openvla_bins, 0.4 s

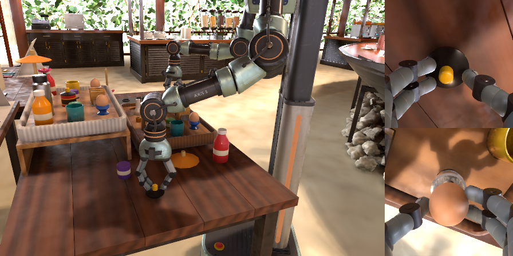R -96 -176 1481, -4 93 37, -78 -26 57, 35, tips 0 -27 146, 12 24 147, -12 25 147. L -106 164 833, -3 93 37, 99 9 -13, 27, tips 0 23 145, 12 -22 146, -12 -21 147. Base. Camera 1259, 3 -93 -37

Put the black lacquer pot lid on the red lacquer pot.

128 134 131 129 129 126 41 128 129 127 128 129 128 128 129 127 128 128 128 128 128 128 24 128 125 128 128 131 128 128 131 128 128 128 128
